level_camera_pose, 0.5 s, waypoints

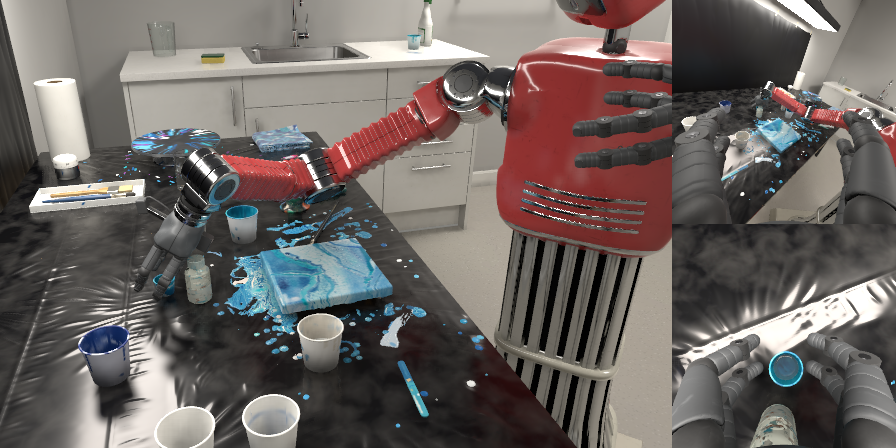R -326 531 881, -51 86 5, 10 0 100, 52, tips 18 -34 147, 18 34 146, -18 34 146, -18 -34 146. L 296 159 621, -82 16 55, 51 -25 82, 126, tips 18 74 147, 18 -74 147, -18 -74 147, -18 74 147. Camera 560, 0 43 90, 100 0 0
R419633470449586505510500600052t500500500i500500500m500500500r500500500 L574540405418516555551475582126t500500500i500500500m500500500r500500500

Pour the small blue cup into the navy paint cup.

R419632470449586505510500600027t500514500i500486500m500486500r500514500
